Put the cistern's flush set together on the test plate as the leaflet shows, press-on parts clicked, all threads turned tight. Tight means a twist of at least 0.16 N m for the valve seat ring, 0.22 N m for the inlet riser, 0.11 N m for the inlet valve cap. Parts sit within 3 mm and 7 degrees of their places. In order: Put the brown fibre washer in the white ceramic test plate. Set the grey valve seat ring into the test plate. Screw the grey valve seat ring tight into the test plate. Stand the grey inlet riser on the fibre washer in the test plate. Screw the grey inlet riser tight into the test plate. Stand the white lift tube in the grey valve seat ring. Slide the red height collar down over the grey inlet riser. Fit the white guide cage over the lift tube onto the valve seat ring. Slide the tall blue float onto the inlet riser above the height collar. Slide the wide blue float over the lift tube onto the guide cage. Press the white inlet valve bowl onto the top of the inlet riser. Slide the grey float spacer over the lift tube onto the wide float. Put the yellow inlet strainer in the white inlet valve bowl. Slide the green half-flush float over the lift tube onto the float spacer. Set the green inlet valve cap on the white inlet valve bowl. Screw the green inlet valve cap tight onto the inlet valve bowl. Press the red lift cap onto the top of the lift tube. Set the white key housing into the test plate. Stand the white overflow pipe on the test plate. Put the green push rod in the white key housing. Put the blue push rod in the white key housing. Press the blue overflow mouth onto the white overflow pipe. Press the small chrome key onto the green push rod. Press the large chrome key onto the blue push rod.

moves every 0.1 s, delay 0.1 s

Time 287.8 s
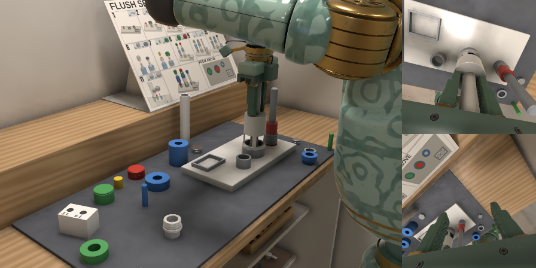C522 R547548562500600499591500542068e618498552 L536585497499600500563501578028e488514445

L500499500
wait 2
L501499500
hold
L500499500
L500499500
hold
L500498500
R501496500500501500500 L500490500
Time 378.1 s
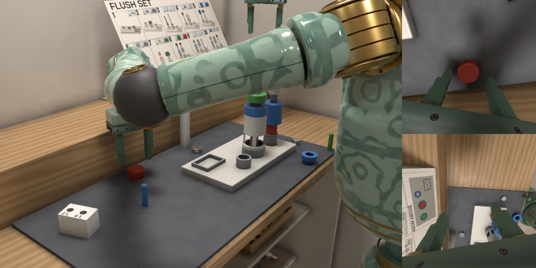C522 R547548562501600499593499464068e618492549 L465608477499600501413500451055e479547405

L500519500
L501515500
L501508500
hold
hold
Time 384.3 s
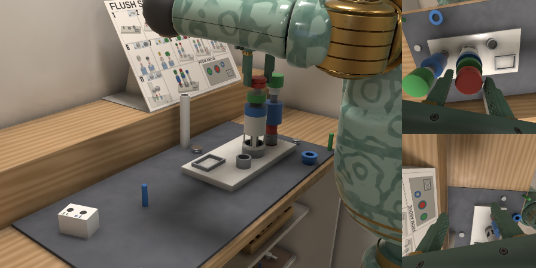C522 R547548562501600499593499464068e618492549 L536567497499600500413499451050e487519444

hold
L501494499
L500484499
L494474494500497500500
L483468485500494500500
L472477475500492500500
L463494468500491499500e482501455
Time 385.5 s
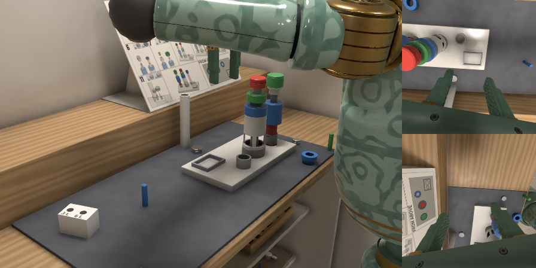C522 R547548562501600499593499464068e618492549 L512561478499600501424500435050e477517415

L460523466499491500503
L461522466500491501500
L461522466500491501500
L462522466500491501500
L461522467500492500500
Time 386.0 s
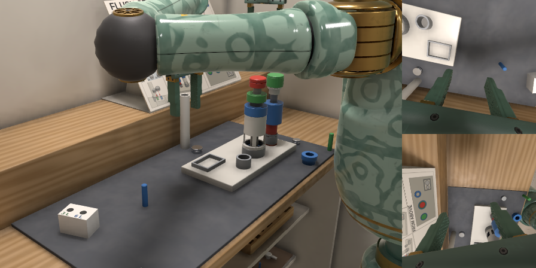C522 R547548562501600499593499464068e618492549 L492573461500600501435500424053e478525390

L461521467500492500500
L461521467499491501500
L461522466499491501500
L461522466500491501500
L460521466500491501500
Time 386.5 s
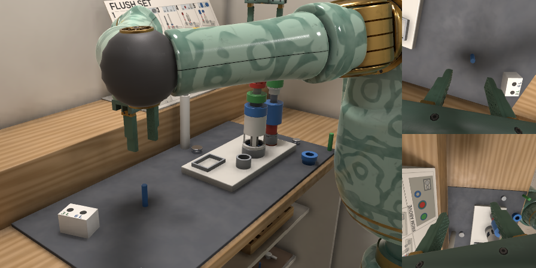C522 R547548562501600499593499464068e618492549 L471585445500600500448500415053e483528373

L461521467500491501500
L461522468500492501500
L462522468500492501500
L469521473500493501500
L480519483500495501500
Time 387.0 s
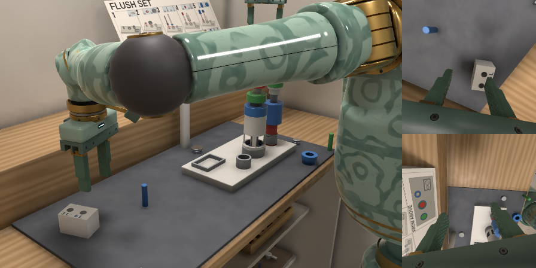C522 R547548562501600499593499464068e618492549 L450597428500600499462500408053e487528366

L491513493
L497505498500499501500
hold
hold
L501501500
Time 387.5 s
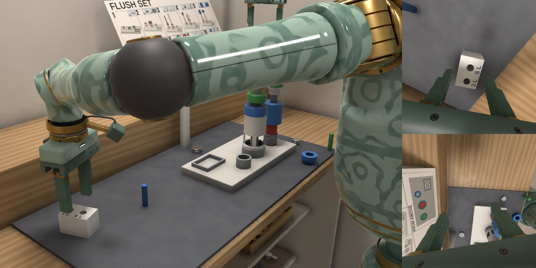C522 R547548562501600499593499464068e618492549 L445603423500600499466499406053e487529366

L501507501
L501515501
L500521500
L500523500
L501517500
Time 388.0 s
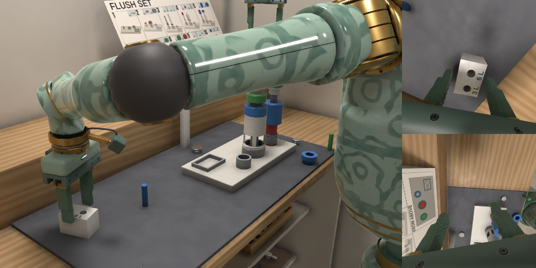C522 R547548562501600499593499464068e618492549 L445609424500600500466500406053e486531367

L501509500
hold
hold
hold
L500499500501500500460
L500499500501500500460
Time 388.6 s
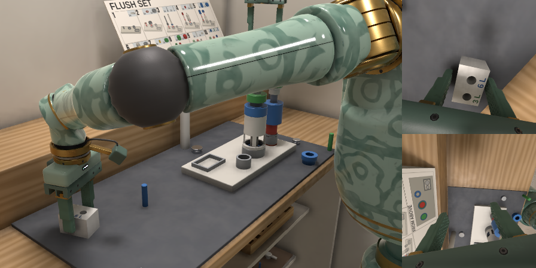C522 R547548562501600499593499464068e618492549 L445613424500600500466500406053e486532368

L501500500500500500460
L501500500
L501495500500501500500
L501486500500504500500
L503478502500509500500
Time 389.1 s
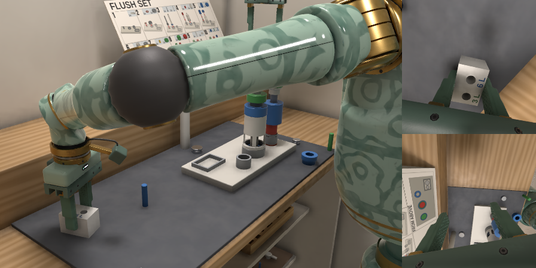C522 R547548562501600499593499464068e618492549 L445613424500600500466500406039e486532368

L508473506500514499500
L513474512499518499500
L517479516499519500500
L520484520499519500500
L523488521499519499500
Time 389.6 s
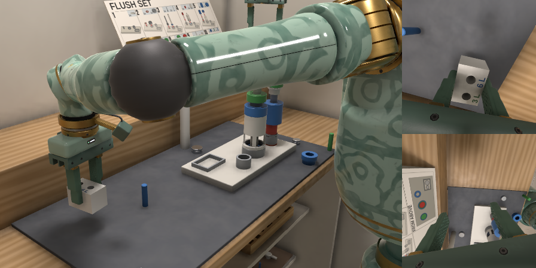C522 R547548562501600499593499464068e618492549 L450601428500600499443499418039e486529367

L524492522499520499500
L524495522500520500500e495499509
L523497523500519500500
L523498523500519500500
L524500522499519500500
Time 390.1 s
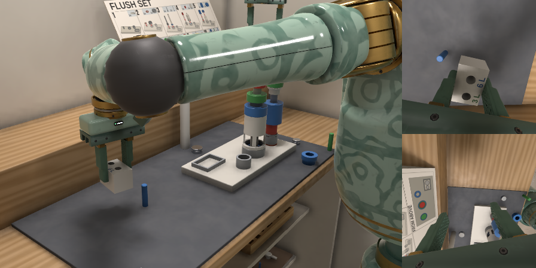C522 R547548562501600499593499464068e618492549 L462597439499600498418498442039e484530371

L524500522499519500500
L524499522499519500500
L524499523500519500500
L524500523500519500500
L524500523500519500500
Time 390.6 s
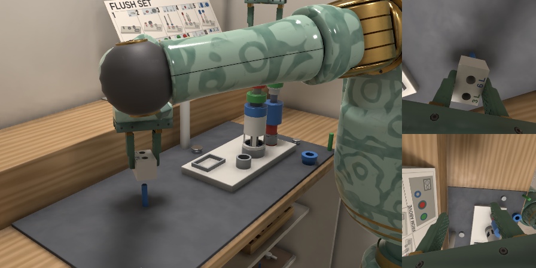C522 R547548562501600499593499464068e618492549 L474597451497600497404497474039e481533380

L523500522499519500500
L523499522499520500500
L524499522500520500500
L524499523500519501500
L524500523500519501500
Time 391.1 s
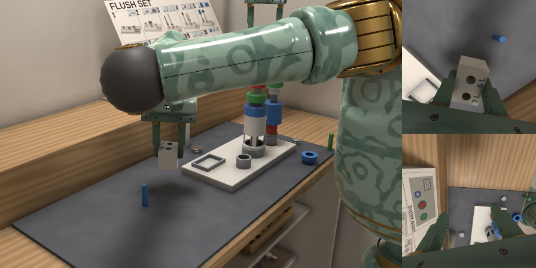C522 R547548562501600499593499464068e618492549 L486597462496600498400496509039e478536391

L524500523500519501500
L523500522500519500500
L523500522500519500500
L523500523500519501500
L524501523500519501500
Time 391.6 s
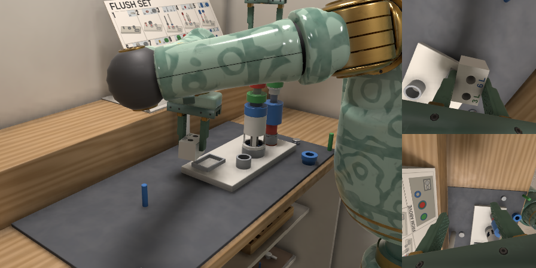C522 R547548562501600499593499464068e618492549 L498597474494600499410495543039e478539406

L521503520500517501500
L515507514500513501500
L509508507500507500500
hold
L501500500501501500500
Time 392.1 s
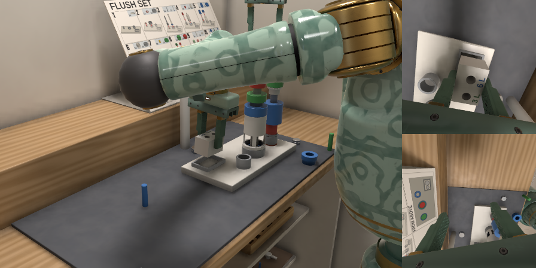C522 R547548562501600499593499464068e618492549 L508599483492600500424494564039e479543417

L500499500
L500499500500500500500
L499502500
L498505499
L498508499500501500500
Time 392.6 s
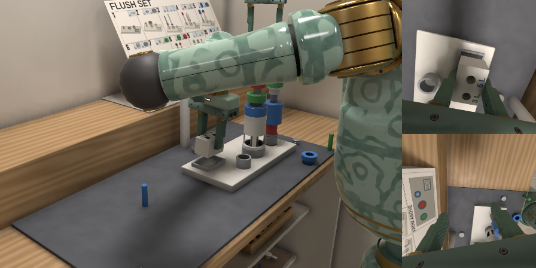C522 R547548562501600499593499464068e618492549 L508600483492600501424494565039e480544417

L499508499
L500508499
L500507500
L501506500
L503503500
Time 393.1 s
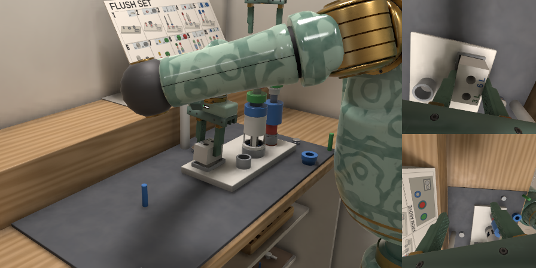C522 R547548562501600499593499464068e618492549 L507604483493600500425494565039e480546416

L503501500500500499500
L502502500500500498500
L500503500500500497500
L499504500500500495500
L499504499501500495500
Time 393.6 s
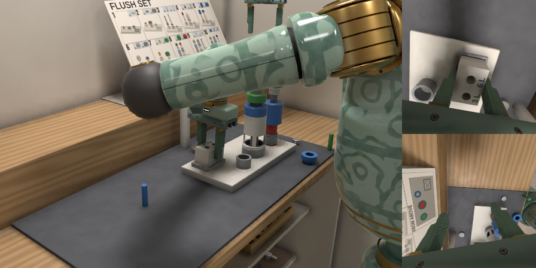C522 R547548562501600499593499464068e618492549 L508606483495600500425496565039e481547416

L499503499
hold
hold
L501500500
hold
hold
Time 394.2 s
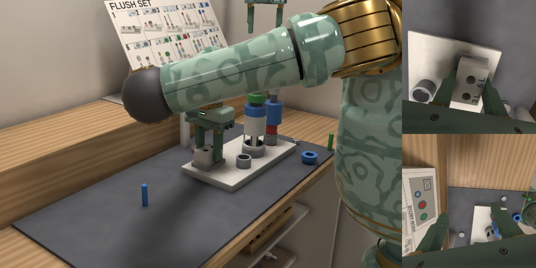C522 R547548562501600499593499464068e618492549 L507607483499600501424499565039e481549414

L500500500499500500511
hold
L500499500500500500500
hold
L501495499
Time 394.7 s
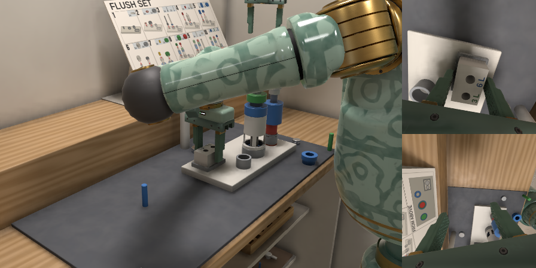C522 R547548562501600499593499464068e618492549 L507607483499600500424499565050e481549415

L501487499
L500474501500498500497
L500461502500494500500
L498453507500490500500
L494452515500486500500
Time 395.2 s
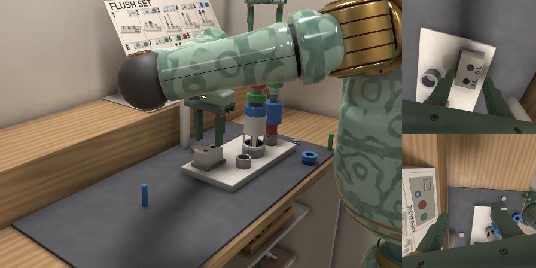C522 R547548562501600499593499464068e618492549 L507595483499600501421499561047e479543415

L490458524499483500495
L486465533499482500500
L483474540500483500497
L482481543501483500500
L481486545501483500497
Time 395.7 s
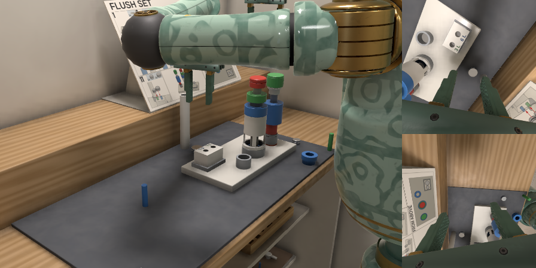C522 R547548562501600499593499464068e618492549 L501577499499600500407500536039e480529427

L480488546501483501500
L483494538500486501500
L489502524501491501500
L494506511501495501500
hold
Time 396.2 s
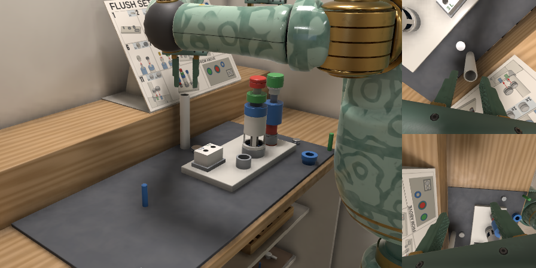C522 R547548563501600499593499464068e618492549 L493574517500600500401500512036e487526444

hold
hold
L501506501e500500500
L500513502
L500521502
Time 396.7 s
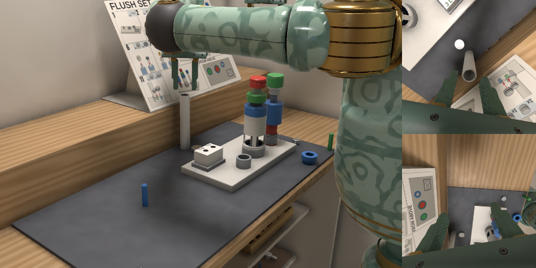C522 R547548562501600499593499464068e618492549 L493576518499600500401499511036e487526445

L501526501
L501526500
L500522500
L500514500
L500508500
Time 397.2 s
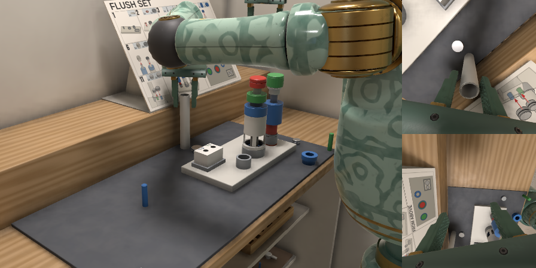C522 R547548562501600499593499464068e618492549 L493589519499600500401499511036e488533446

hold
hold
hold
L500500499501500500464
hold
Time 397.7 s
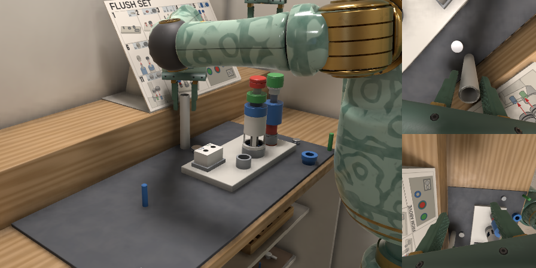C522 R547548562501600499593499464068e618492549 L493590519499600500401499512035e488535446

hold
L501500500
L501495500
L501487499499500500500
L505476495
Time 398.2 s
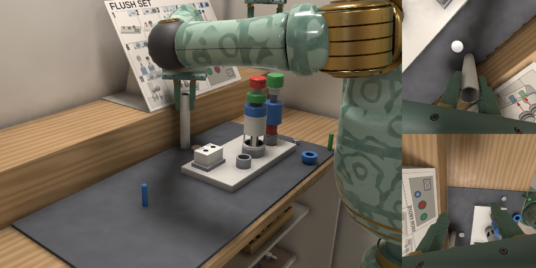C522 R547548562501600499593499464068e618492549 L493589519499600501401499512025e488534445

L512467488498500500500
L521465479496500500500
L529471472495500500500
L534481467495500500500
L537488464496500500500
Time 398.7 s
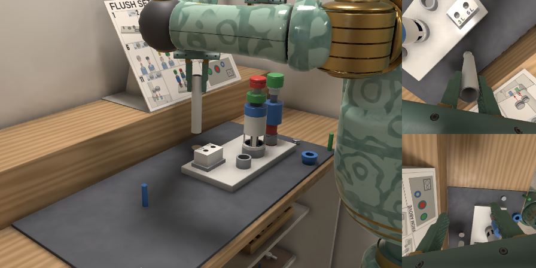C522 R547548562501600499593499464068e618492549 L502574509498600496401498512025e485525441

L538493463495500500500
L539495463495500499500
L538496464495500499500e498484492
L538498463495500500500
L531501470496500500500
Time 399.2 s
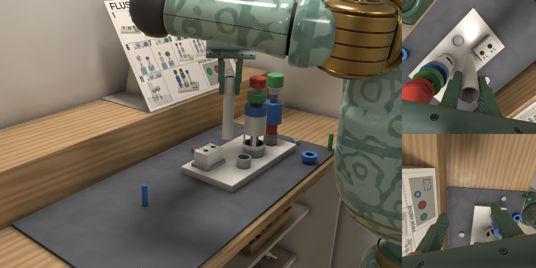C522 R547548562501600499593499464068e618492549 L521571490497599490401498512025e482517435

L521506480
L510507490
hold
hold
hold
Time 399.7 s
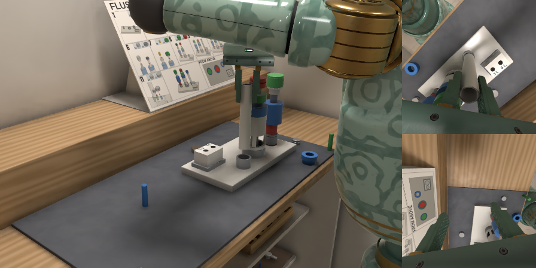C522 R547548562501600499593499464068e618492549 L528573483497599487401499512025e482516434

L501503500499500500500
L501508500
L501510500
L501509499
L501508499
L501507499
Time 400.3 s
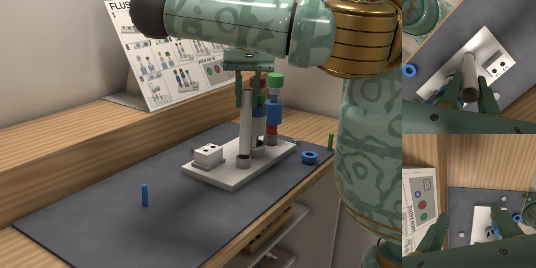C522 R547548562501600499593499464068e618492549 L528577483497599486401499512025e482518435

L500504502
hold
L500501499503500500500
L500502495506500500500
L500503491509500499500
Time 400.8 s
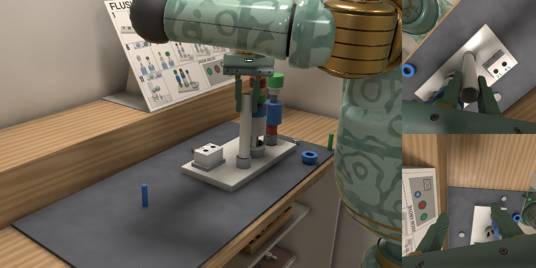C522 R547548562501600499593499464068e618492549 L528579483497599488401499512025e482520435

L500503490509500499500
L500501493506500499500
L500500497
hold
hold
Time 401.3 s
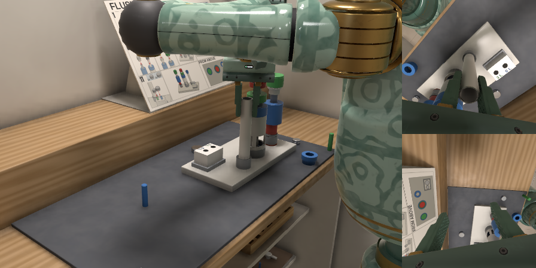C522 R547548562501600499593499464068e618492549 L528580480499600500401499512025e479524426

hold
hold
L501500499
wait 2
L500507498
L500513498500500500500
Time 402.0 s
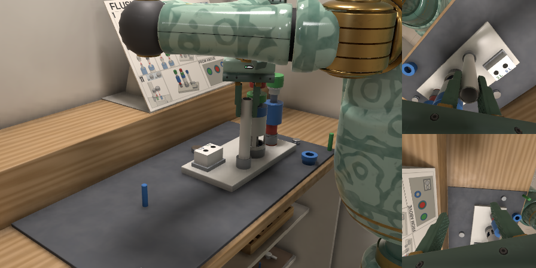C522 R547548562501600499593499464068e618492549 L528581480499600500401499512025e479524426

L500512498
L500506498
L501502499
hold
hold
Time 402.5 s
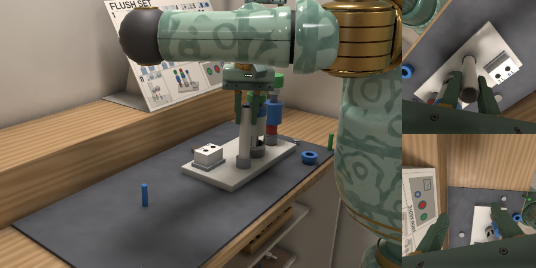C522 R547548562501600499593499464068e618492549 L528585480499600500401499512025e479527426

hold
L500500499500500499511
hold
hold
hold
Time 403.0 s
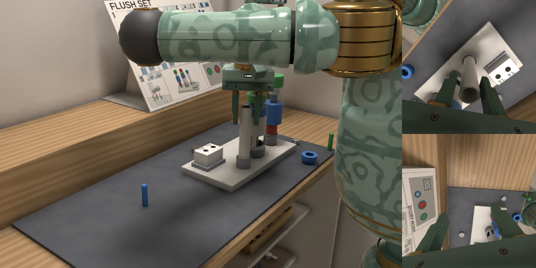C522 R547548562501600499593499464068e618492549 L528585480499600501401499512036e479528425

L501494500
L501483499
L501468499
L501454500
L504446502
